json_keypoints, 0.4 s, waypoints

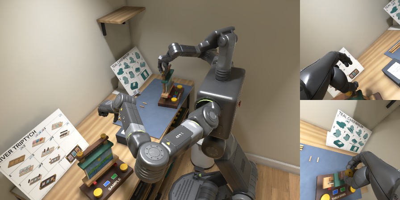R 430 -305 1122, 1 -2 -100, 89 -46 2, 21, tips 15 29 124, 23 63 125, 6 66 125, -10 43 56, -22 42 51. L 457 285 1176, 26 -5 -96, -94 20 -26, 55, tips 15 -12 124, 24 -82 125, 7 -82 125, -10 -40 66, -22 -39 60. Base. Camera -129 891 1860, 40 -70 -59, -89 -45 -7
{"right": {"points": [428.3, -302.0, 1241.6, 411.3, -295.4, 1121.2, 447.7, -314.3, 1122.1], "thumb": [15.3, 28.5, 124.3], "index": [23.0, 63.3, 125.3], "middle": [6.1, 65.7, 125.0], "ring": [-9.7, 43.2, 55.7], "little": [-22.0, 42.0, 51.0]}, "left": {"points": [425.7, 291.5, 1292.1, 421.3, 292.8, 1166.4, 492.0, 278.0, 1186.2], "thumb": [15.0, -12.0, 124.2], "index": [23.5, -81.7, 125.2], "middle": [6.8, -82.1, 124.8], "ring": [-10.1, -40.0, 66.1], "little": [-21.7, -38.9, 59.6]}, "base": [0.0, 0.0, 0.000]}

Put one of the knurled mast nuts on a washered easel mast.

{"right": {"points": [428.9, -301.8, 1241.0, 418.3, -298.8, 1120.8, 441.3, -310.8, 1121.2], "thumb": [15.5, 35.4, 123.0], "index": [22.5, 62.0, 125.1], "middle": [6.0, 59.8, 123.0], "ring": [-9.9, 42.9, 55.7], "little": [-21.5, 41.7, 51.4]}, "left": {"points": [426.0, 291.9, 1291.8, 421.6, 293.0, 1166.1, 492.6, 278.2, 1185.9], "thumb": [14.8, -12.2, 124.3], "index": [23.5, -81.9, 125.2], "middle": [6.7, -82.8, 124.8], "ring": [-10.1, -40.1, 66.1], "little": [-21.4, -38.9, 59.7]}}
